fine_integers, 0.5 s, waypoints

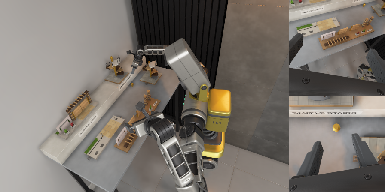R 570 -417 170, 40 0 -92, 0 -100 0, 51. L 249 313 509, 59 -56 -58, -72 -70 -6, 110. Base. Camera 15 789 1153, 28 -66 -70, -96 -27 -12
57041,-41670,17035,-30752,-41,-6395,5097,24938,31252,50899,23282,-10248,12428,11000,0,0,0

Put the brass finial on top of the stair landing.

60699,-40886,7281,-30908,2477,-6840,5097,24939,31240,50897,23276,-10252,12427,11000,-8,1,0
